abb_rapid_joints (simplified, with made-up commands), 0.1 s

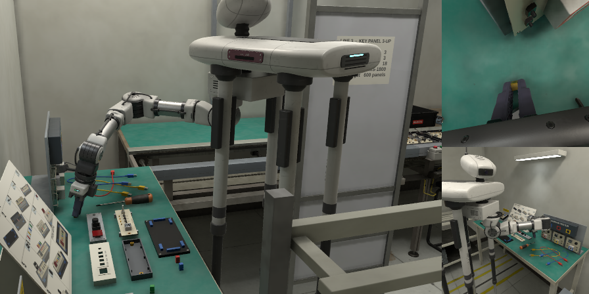R joints -24 94 -104 100 76 -74 91, 437 526 20, 21 17 -96, 61 -79 0, 10. Torso joints 628. Base. Camera -837 1259 677, 63 -72 -28, -75 -66 3
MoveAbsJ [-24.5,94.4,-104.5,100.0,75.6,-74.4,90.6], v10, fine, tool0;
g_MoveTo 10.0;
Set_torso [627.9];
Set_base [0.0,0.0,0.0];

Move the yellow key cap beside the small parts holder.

g_MoveTo 25.0;
Set_base [-0.2,-0.1,0.0];
